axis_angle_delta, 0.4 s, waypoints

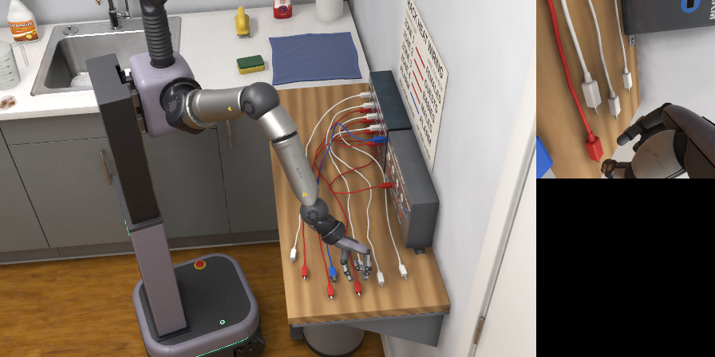R 332 -660 41, -17 -55 -82, 96 -29 0, 12, tips 13 22 104, 13 56 105, 6 37 62, -8 34 55. Base. Camera -174 -1566 1328, 23 70 -68, 93 -35 -5

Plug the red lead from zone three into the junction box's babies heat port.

position: 0.0 -0.2 -2.9; rotation: -0.77 -0.18 -0.61 0.8; gripper: 0.4; thumb: -0.1 0.4 0.0; index: 0.1 -0.7 0.0; middle: 0.0 0.0 0.0; ring: 0.0 0.0 0.0
base: 0.0 0.0 0.0
